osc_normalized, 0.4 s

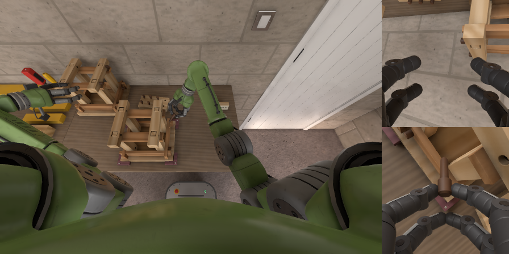R 488 76 212, -14 39 -91, 55 79 26, 10, tips 19 -13 146, 18 13 146, -18 6 144, -18 -5 144. L 512 521 350, 76 -38 -53, 36 92 -14, 55, tips 18 36 146, 18 -35 147, -18 -36 146, -18 36 146. Base. Head 0 63. Camera 97 3 818, 45 0 -89, 0 -100 0

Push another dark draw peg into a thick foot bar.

[-0.250, -0.024, 0.108, 0.061, 0.486, -0.483, 1.00, 0.000, 0.000, 0.000, 0.000, 0.000, 0.000, 0.000, 0.000, 0.000, 0.000, 0.000, 0.000, 0.000, 0.000, 0.000, 0.000, 0.000, 0.000, 0.12, 0.000, 0.000, 0.000, 0.000, 0.000, 0.000, 0.000, 0.000, 0.000, 0.000, 0.000, 0.000, 0.000, 0.000, 0.000, 0.000, 0.000]
